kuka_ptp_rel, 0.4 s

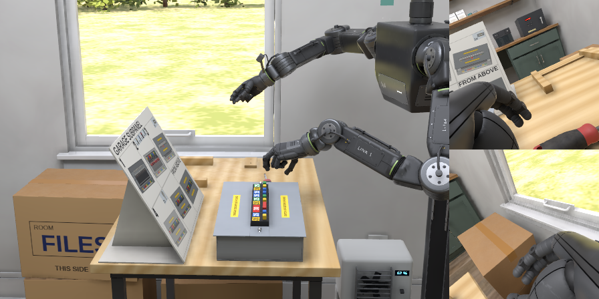R joints 54 87 -69 124 27 -58 155, 519 -392 191, 71 36 -60, 29 -93 -21, 18, tips 13 24 104, 20 54 105, 5 55 105, -8 34 56, -18 33 50. L joints 10 31 -33 123 17 -55 44, 477 67 84, 22 -40 -89, -94 15 -30, 42, tips 12 -12 104, 20 -66 105, 5 -67 106, -9 -34 56, -18 -33 50. Torso joints 750. Base. Camera 861 1698 619, -14 -95 -27, -99 15 -1

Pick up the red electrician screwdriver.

R: PTP_REL {A1 -0.21, A2 0.21, A3 0.07, A4 -0.04, A5 -0.07, A6 0.25, A7 0.25}
R: GRIP(18.0)
L: PTP_REL {A1 -0.16, A2 -0.13, A3 -0.05, A4 0.00, A5 -0.38, A6 0.01, A7 -0.02}
L: GRIP(41.3)
